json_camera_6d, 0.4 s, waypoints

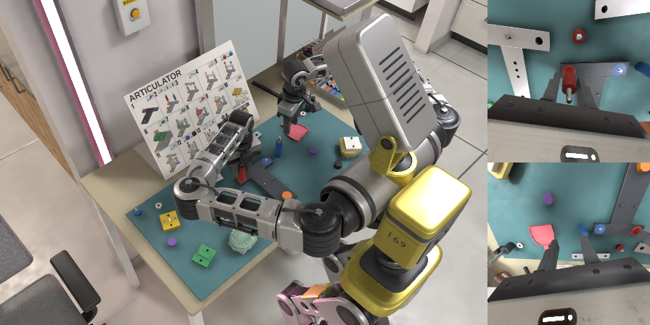R 149 -119 1403, 1 64 77, -53 66 -54, 40. L -7 23 1369, 1 64 77, 89 -35 28, 31. Base. Camera 1138, -1 -64 -77
{"right": {"position": [0.149, -0.119, 1.403], "rotation": [0.850, 0.400, -0.341, -0.526, 0.660, -0.537], "gripper": 0.040}, "left": {"position": [-0.007, 0.023, 1.369], "rotation": [-0.448, -0.685, 0.574, 0.894, -0.347, 0.283], "gripper": 0.031}, "base": [0.000, 0.000, 0.000]}

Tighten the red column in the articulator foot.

{"right": {"position": [0.149, -0.119, 1.403], "rotation": [0.851, 0.400, -0.341, -0.526, 0.660, -0.537], "gripper": 0.040}, "left": {"position": [-0.007, 0.024, 1.369], "rotation": [-0.957, -0.218, 0.190, 0.289, -0.737, 0.611], "gripper": 0.015}, "base": [0.000, 0.000, 0.000]}
